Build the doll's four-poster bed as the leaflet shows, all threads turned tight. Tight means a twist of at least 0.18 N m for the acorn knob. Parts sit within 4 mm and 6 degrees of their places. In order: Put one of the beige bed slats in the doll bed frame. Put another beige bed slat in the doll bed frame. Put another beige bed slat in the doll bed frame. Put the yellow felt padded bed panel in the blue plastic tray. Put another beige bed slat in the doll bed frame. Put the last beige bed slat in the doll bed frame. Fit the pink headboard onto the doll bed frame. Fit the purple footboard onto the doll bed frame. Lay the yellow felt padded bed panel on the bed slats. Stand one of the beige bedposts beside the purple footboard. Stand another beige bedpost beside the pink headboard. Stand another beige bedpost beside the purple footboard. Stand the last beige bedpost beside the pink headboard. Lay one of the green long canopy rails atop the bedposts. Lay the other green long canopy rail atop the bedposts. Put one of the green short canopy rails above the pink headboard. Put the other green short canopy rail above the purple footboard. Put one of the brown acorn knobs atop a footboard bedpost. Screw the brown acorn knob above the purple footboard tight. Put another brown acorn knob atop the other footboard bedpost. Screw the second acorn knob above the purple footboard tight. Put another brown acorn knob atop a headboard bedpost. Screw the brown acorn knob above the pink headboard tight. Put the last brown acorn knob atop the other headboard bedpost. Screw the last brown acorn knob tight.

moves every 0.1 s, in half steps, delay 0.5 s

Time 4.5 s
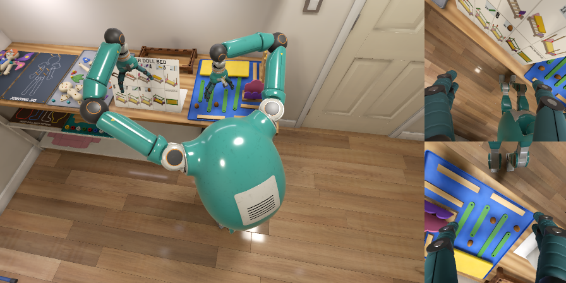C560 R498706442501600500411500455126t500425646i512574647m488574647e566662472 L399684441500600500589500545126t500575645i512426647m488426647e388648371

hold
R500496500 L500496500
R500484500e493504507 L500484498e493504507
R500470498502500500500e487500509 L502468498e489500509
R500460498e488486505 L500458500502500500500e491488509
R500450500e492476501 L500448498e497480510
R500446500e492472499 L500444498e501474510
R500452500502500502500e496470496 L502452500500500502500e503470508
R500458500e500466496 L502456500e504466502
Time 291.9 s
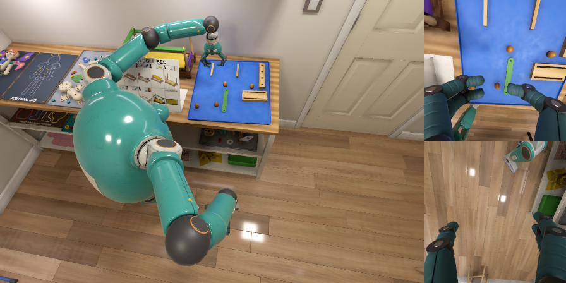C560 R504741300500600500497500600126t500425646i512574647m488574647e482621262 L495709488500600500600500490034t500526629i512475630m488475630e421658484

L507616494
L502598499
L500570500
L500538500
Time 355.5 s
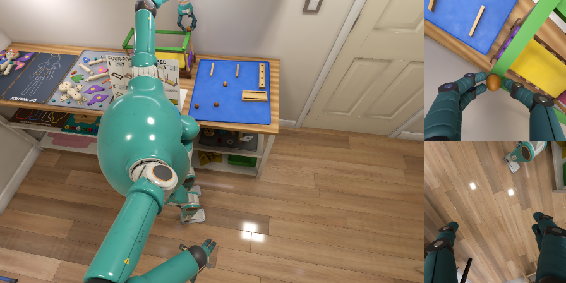C560 R479741256500600500549500587126t500425646i512574647m488574647e441621235 L452695566500600500407500462029t500523646i512478647m488478646e419631499

Lt500483492i500513494m500512495
Lt500473486i500521490m500520491
Lt500470484i500524489m500522490
L500500500500502500500t500471484i500524489m500522490
L500500500500520500500
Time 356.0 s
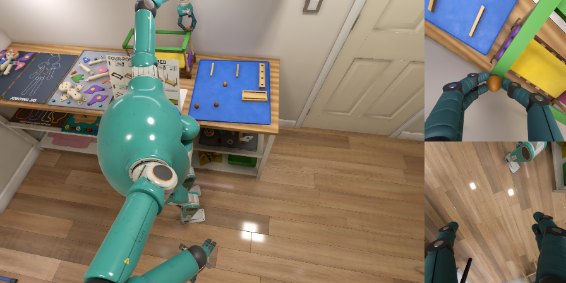C560 R479741256500600500549500587126t500425646i512574647m488574647e441621235 L452695566500600501407500462019t500518646i512483648m488482647e419631499

L500498500500542500500
L499498501500554500500
L499498501500556500500
L500498500500556500500
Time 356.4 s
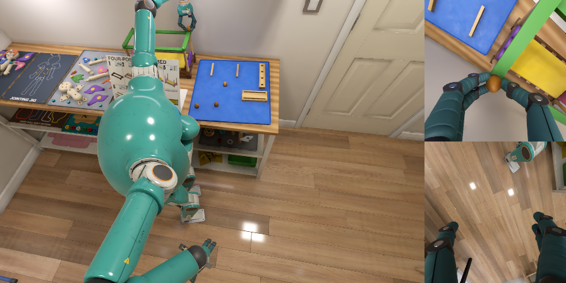C560 R479741256500600500549500587126t500425646i512574647m488574647e441621235 L452696566500600500407500463015t500516645i512484646m488484646e419631499

L500498500500558500500
L500498500500558500500
L500498500501558501500
L500498500501558501500
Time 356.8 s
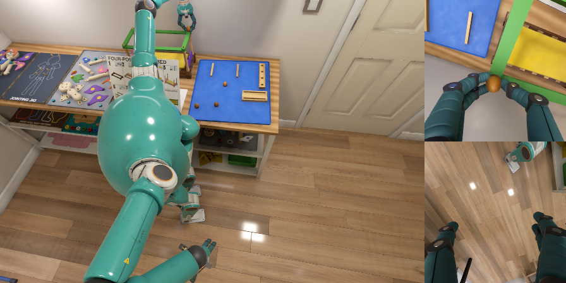C560 R479741256500600500549500587126t500425646i512574647m488574647e441621235 L452696566500600500400500498015t500516644i512484646m488484646e419632499

L499498501500558500500
L500498503500556500500
L501498501500556500500
L500498500501544501500
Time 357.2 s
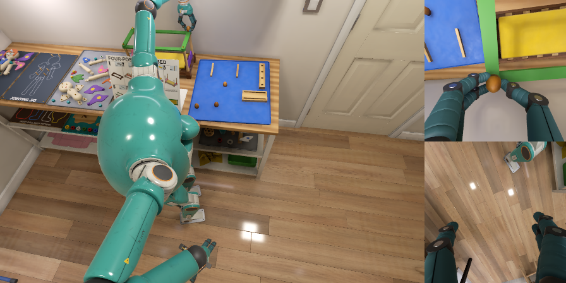C560 R479741256500600500549500587126t500425646i512574647m488574647e441621235 L452696566500600500408500540015t500516644i512484646m488484646e419632500

L500498500501530501500
L500498500500522500500
L500498500500520500500
L500498500500520500500
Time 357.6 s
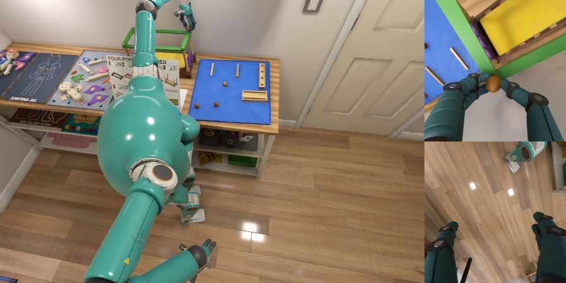C560 R479741256500600500549500587126t500425646i512574647m488574647e441621235 L452696567500600500433500574014t500515644i512484646m488484646e419634500

L500498500501520501500
L500498500503520500500
L500500500500498500500
hold
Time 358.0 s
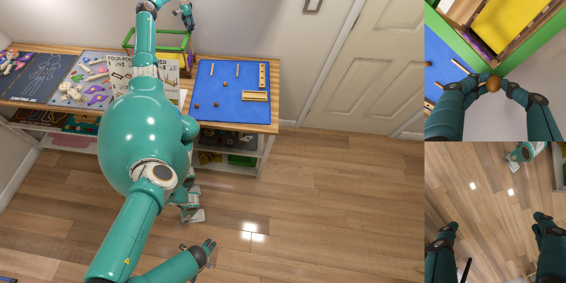C560 R479741256500600500549500587126t500425646i512574647m488574647e441621235 L452696567500600500447500585014t500515644i512484646m488484646e419634500

hold
hold
hold
L500498500t500478489i500520492m500518493
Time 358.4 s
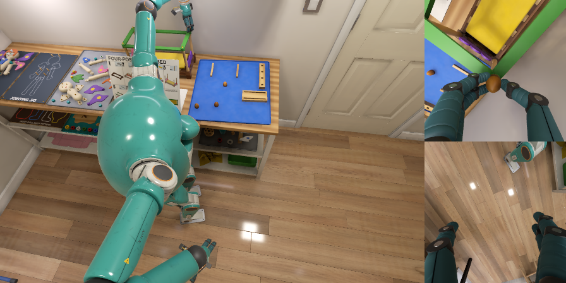C560 R479741256500600500549500587126t500425646i512574647m488574647e441621235 L452696567500600500453500588014t500515644i512484646m488484646e419634500

Lt500491497i500508498m500507498
L500496500t500501500i500499500m500499500
L500490500t500502500i500498500m500498500
L503468500t500503500i500497500m500497500
L511444497t500503499i500497499m500496499
L529446489t500506499i500494499m500494500
L549464479500498500500t500506500i500495500
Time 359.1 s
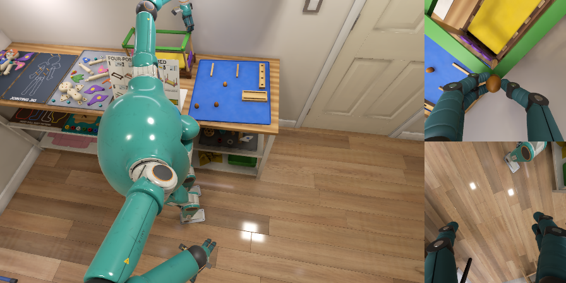C560 R479741256500600500549500587126t500425646i512574647m488574647e441621235 L452695567500600500453500588017t500517645i512483647m488483646e419635500

L561494472500496500500t500505501
L565524465500496500500m500498501
L558558455500494500500
L547584446500492500500
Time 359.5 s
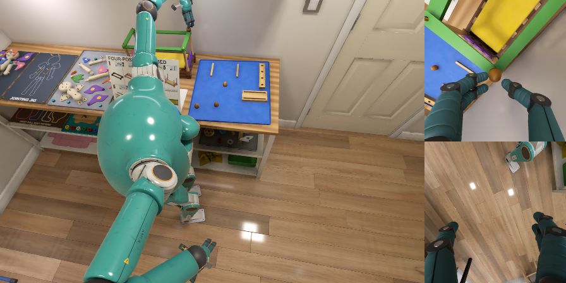C560 R479741256500600500549500587126t500425646i512574647m488574647e441621235 L455686566500600500453500588025t500521644i512479646m488479646e419636501

L537600439499492499500
L533608435499492499500
L535606432499490499500
L541596429499492499500
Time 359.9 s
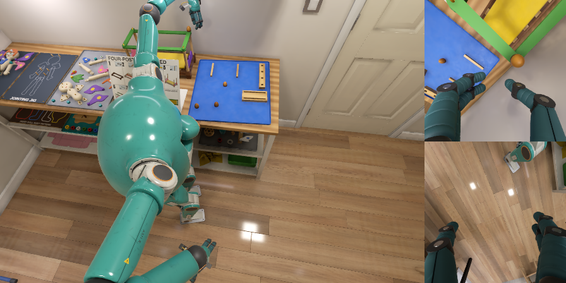C560 R479741256499600500549500587126t500425646i512574647m488574647e441621235 L469691558500600500450500586033t500526645i512476647m488475646e420638502

L550582421499492499500
L560570414500494500500e512564516
L567560409500494500500
L571552408501494499500
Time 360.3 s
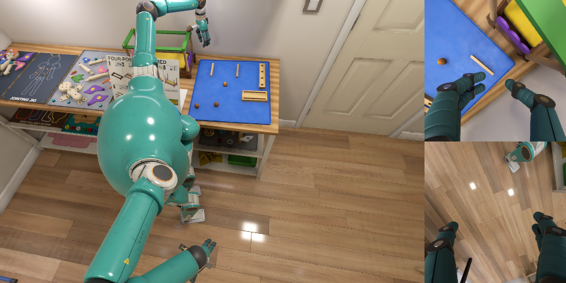C560 R479741256500600500549500587126t500425646i512574647m488574647e441621235 L476713545500600500444500583034t500526645i512476647m488475647e419636501

L570550406
L567546409500496500500
L556538427499496499500
L542526446499496499500
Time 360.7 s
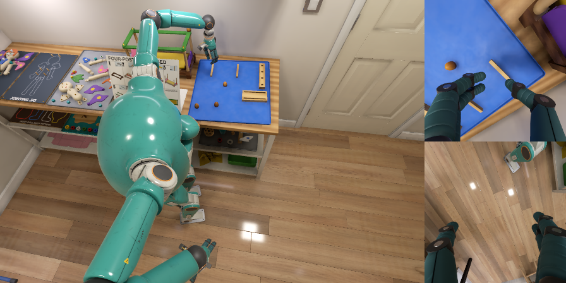C560 R479741256500600500549500587126t500425646i512574647m488574647e441621235 L489729526499600500440500580034t500526645i512476647m488475647e421650504

L521514471
hold
hold
hold
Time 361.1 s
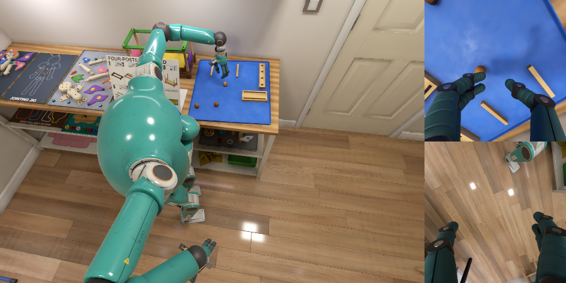C560 R479741256499600500549500587126t500425646i512574647m488574647e441621235 L503740508500600500438500578034t500526645i512476647m488475647e430665504

hold
hold
L499520501
L500540503
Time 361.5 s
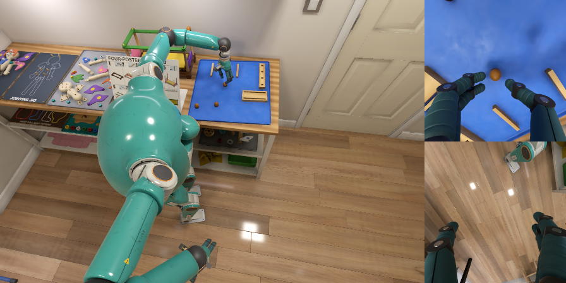C560 R479741256500600500549500587126t500425646i512574647m488574647e441621235 L506741504500600500437500578034t500526645i512476647m488475647e433668504

L500546503
L500538503
L499524501
hold
hold
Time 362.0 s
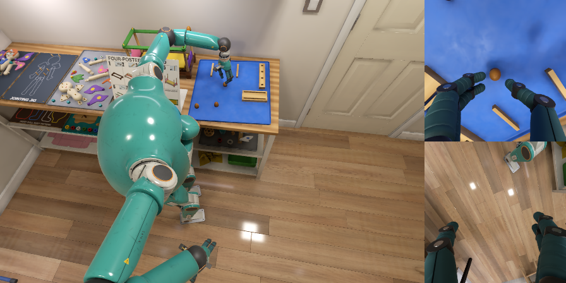C560 R479741256500600500549500587126t500425646i512574647m488574647e441621235 L506744504500600500437500578034t500526645i512476647m488475647e433671504

hold
Lt500495500i500505500m500505500
hold
Lt500495500i500505500m500505500
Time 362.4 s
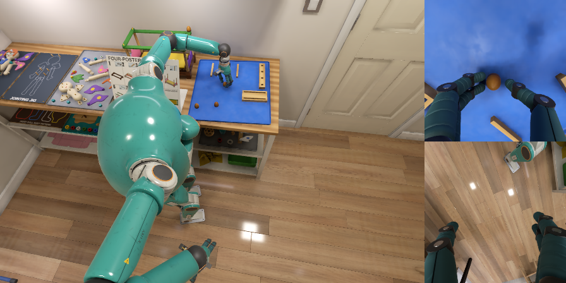C560 R479741256500600500549500587126t500425646i512574647m488574647e441621235 L506751504500600500437500578034t500526645i512476647m488475647e434674503

Lt500495500i500505500m500505500
Lt500495500i500505500m500505500
Lt500495500i500505500m500505500
Lt500499500i500501500m500501500
Lt500491496i500506497m500507497
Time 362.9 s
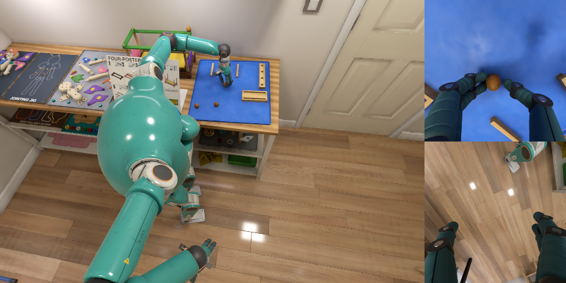C560 R479741256500600500549500587126t500425646i512574647m488574647e441621235 L506751504500600500437500578024t500521645i512480647m488480647e434674503

Lt500483493i500512495m500513495
Lt500478490i500516493m500517493
Lt500480491
Lt500480491i500516494
Lm500517494
hold
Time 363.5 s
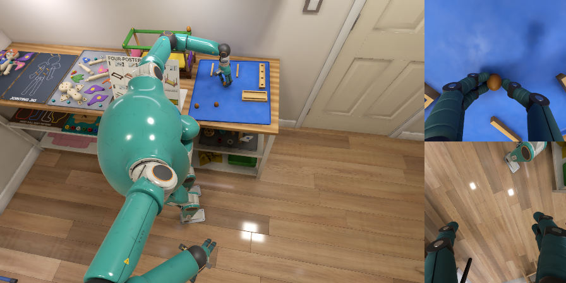C560 R479741256500600500549500587126t500425646i512574647m488574647e441621235 L506751505500600500437500578018t500518645i512483646m488483647e434673503

hold
L500470500
L500436500
L507408501500496500500
L513398501501492501500
L527394503500486500500
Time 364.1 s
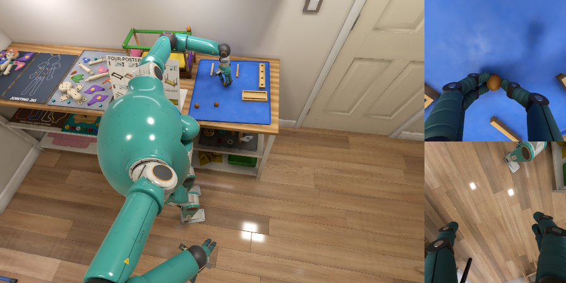C560 R479741256500600500549500587126t500425646i512574647m488574647e441621235 L506750504500600500437500578017t500517645i512484646m488483647e434674503

L541402505499478501500
L557410509499470501500
L570416510500464500500
L581414512500460500500
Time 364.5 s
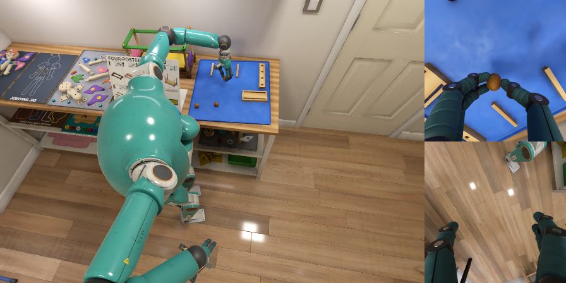C560 R479741256500600500549500587126t500425646i512574647m488574647e441621235 L508730505500600501434500575017t500517645i512484646m488483647e433665504

L587412512500456500500
L588410510500456500500
L587412512503456500500
L577422511503462500500
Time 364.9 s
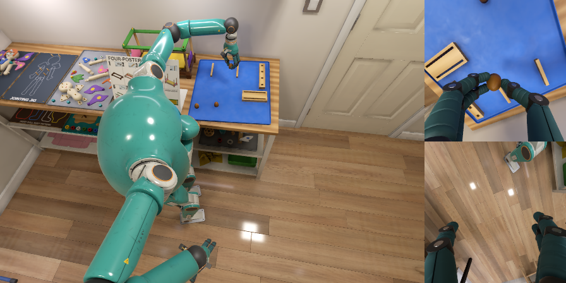C560 R479741256499600500549500587126t500425646i512574647m488574647e441621235 L521710507500600500418500557017t500517645i512484646m488483647e445662502

L561436507501470499500
L536464506501482499500
hold
L500500503
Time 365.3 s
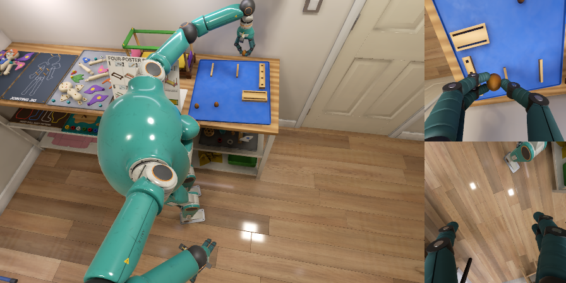C560 R479741256500600500549500587126t500425646i512574647m488574647e441621235 L538694509500600499405500531017t500517645i512484646m488483647e468657493

hold
B500500501
B498499507
B495496520
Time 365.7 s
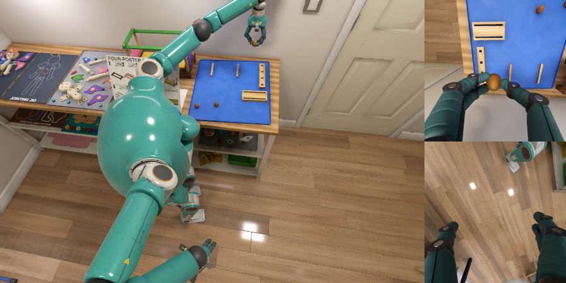C560 R479741256499600500549500587126t500425646i512574647m488574647e441621235 L546685510500600500401500517017t500517645i512484646m488483647e480649484

B492494535
B490491548
B487489558
B485488566
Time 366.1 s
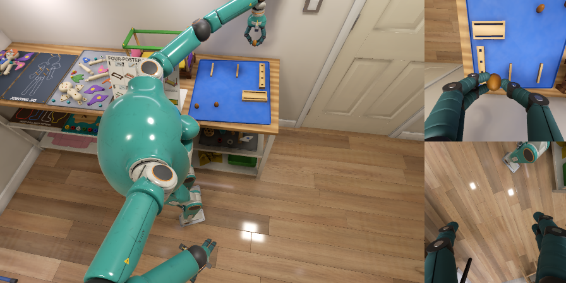C560 R480741256499600500548500588126t500425646i512574647m488574647e441621235 L545685511500600500401500516017t500517645i512484646m488483647e478649485

B485487571
B485487573
B484487572
B485487567
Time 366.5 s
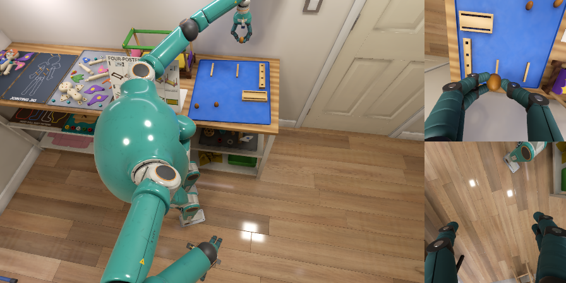C560 R492741260499600500533500594126t500425646i512574647m488574647e455621233 L516685522500600500400500500017t500517645i512484646m488483647e458649486

B487489560
B489491551
B491493539
B495495525
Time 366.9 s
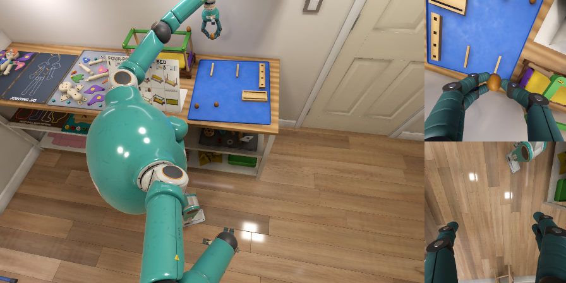C560 R508741269499600500512501599126t500425646i512574647m488574647e478621235 L474685530500600500402500478017t500517645i512484646m488483647e425649482

B498498511
hold
hold
hold
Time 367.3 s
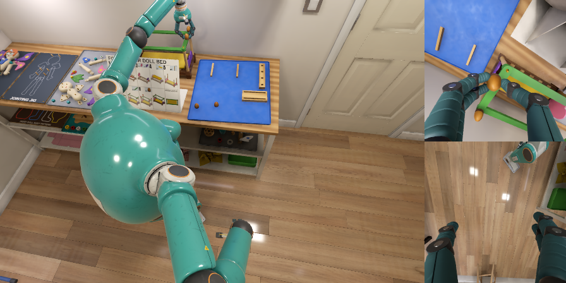C560 R516741276500600500499500600126t500425646i512574647m488574647e493621239 L448685530500600500406501466017t500517645i512484646m488483647e403649475

hold
hold
hold
hold
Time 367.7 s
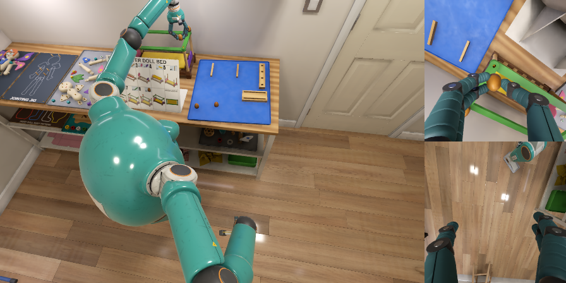C560 R517741277500600500497500600126t500425646i512574647m488574647e495621239 L445685530500600500407500464017t500517645i512484646m488483647e400649474

L499524502500502500500
L499542502
L499534502498502501500
L499510502
Lm500517493
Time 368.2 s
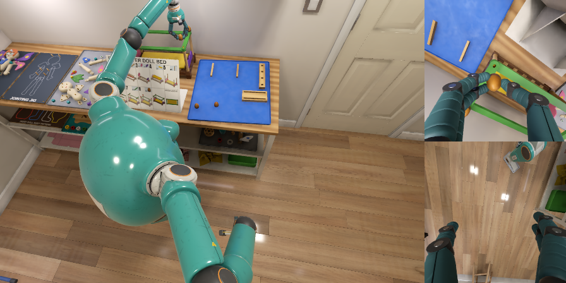C560 R517741277500600500497500600126t500425646i512574647m488574647e495621239 L444685530500600500407500464017t500517645i512484646m488483647e400649474

hold
L501500498
L507500488
L510502478
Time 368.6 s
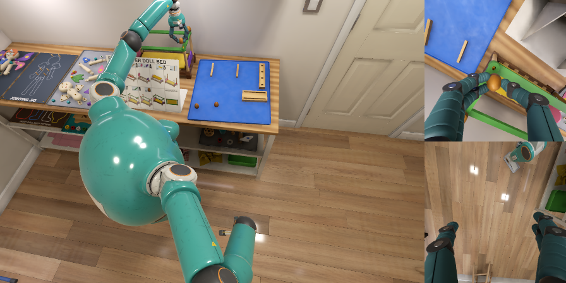C560 R517741277500600500497500600126t500425646i512574647m488574647e495621239 L444691530500600499406500465017t500517645i512484646m488483647e399652474

L509506481
L507508488
hold
hold
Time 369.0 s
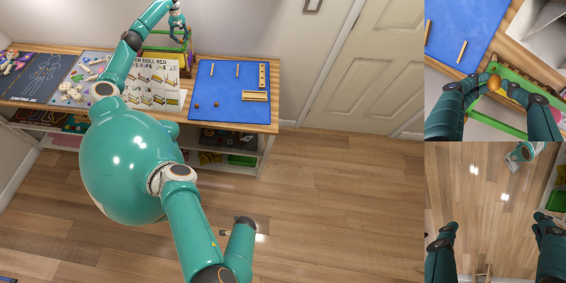C560 R517741277500600500497500600126t500425646i512574647m488574647e495621239 L445691528500600500406500465017t500517645i512484646m488483646e399653474

hold
hold
hold
L500504500
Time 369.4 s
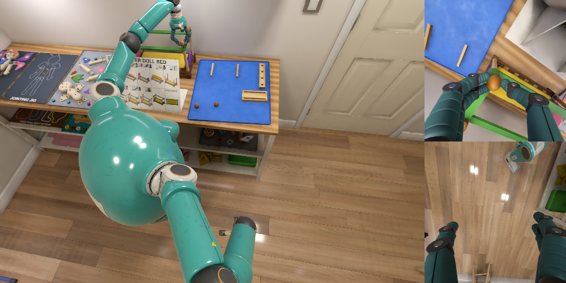C560 R517741277500600500497500600126t500425646i512574647m488574647e495621239 L446692526500600500406500465016t500517645i512484646m488483646e397655475

L500510500
L500512500
L500510500
L500510500
L500510500
hold
